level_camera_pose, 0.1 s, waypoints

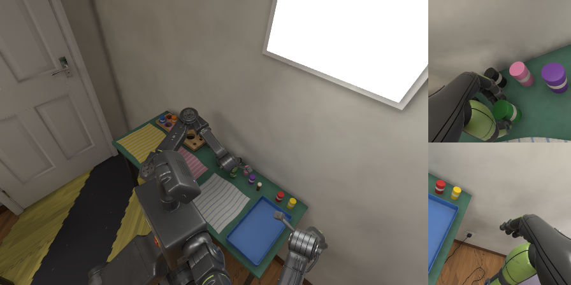R 346 822 307, 0 100 0, 83 0 56, 96, tips 15 -12 123, 21 106 124, 4 106 125, -13 107 122, -28 104 102. L 155 1025 770, 0 100 0, -36 0 -93, 29, tips 15 -24 124, 24 -69 125, 6 -67 125, -10 -40 66, -21 -39 59. Base. Camera 1076, 3 72 69, 100 -5 0
R587705327500600500583500556096t500500500i500500500m500500500r500500500l500500500 L539756442500600500464500407029t500500500i500500500m500500500r500500500l500500500 B500500500

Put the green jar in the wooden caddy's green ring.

R586705327 L539756442500600500464500407013t500501500i500499500m500505500
